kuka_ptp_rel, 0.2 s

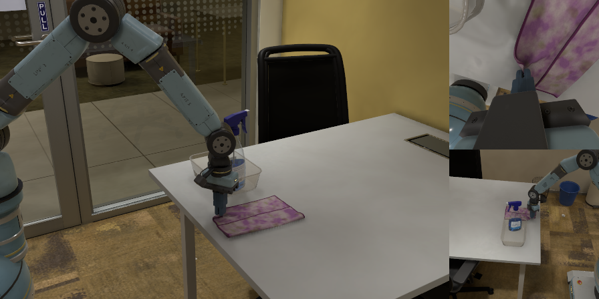R joints 34 44 8 102 -9 35 -55, 742 -316 767, 0 0 -100, 56 -83 0, 3. Camera 159 -1396 1498, 44 80 -40, 87 -49 0

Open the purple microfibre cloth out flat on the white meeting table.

PTP_REL {A1 0.81, A2 0.68, A3 0.97, A4 -0.45, A5 -1.33, A6 0.01, A7 -3.28}
GRIP(27.6)
